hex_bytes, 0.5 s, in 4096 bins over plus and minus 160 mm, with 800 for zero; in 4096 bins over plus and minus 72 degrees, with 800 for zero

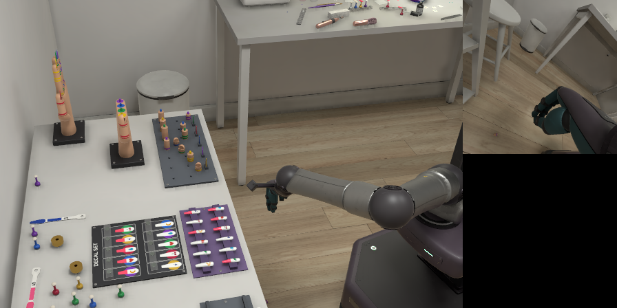R 146 1169 1331, 0 100 0, -12 0 99, 0, tips 15 43 124, 24 51 125, 7 53 125, -9 41 61, -21 40 55. Base. Camera 1629, 1 58 81, 100 -1 0

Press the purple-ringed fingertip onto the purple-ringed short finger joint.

80A7FF91D800800800FFF800800800800800800800800800800800800800800800800800800
